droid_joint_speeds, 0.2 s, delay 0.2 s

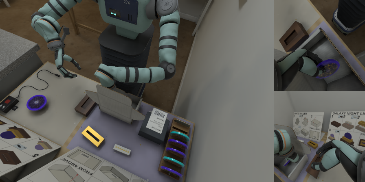R joints 50 44 -32 115 81 -79 101, 490 -44 207, -16 70 -70, 98 5 -17, 28, tips 12 19 104, 18 59 106, 3 60 105. L joints 58 32 -50 92 93 -132 25, 488 166 58, 2 75 -66, -24 64 73, 4, tips 12 -30 104, 20 -45 105, 4 -47 105. Torso joints 250. Base. Camera 792 312 704, -54 -11 -84, -36 93 10

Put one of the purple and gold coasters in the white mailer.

[0.00, 0.00, 0.00, 0.00, 0.00, 0.00, 0.00, 0.66, 0.000, 0.000, 0.000, 0.000, 0.000, 0.000, 0.000, 0.000, 0.000, 0.00, -0.06, -0.01, -0.07, -0.07, 0.05, -0.04, 0.91, 0.001, 0.024, 0.005, -0.004, -0.020, 0.004, -0.001, -0.010, 0.002, 0.000, 0.000, 0.000, 0.00]
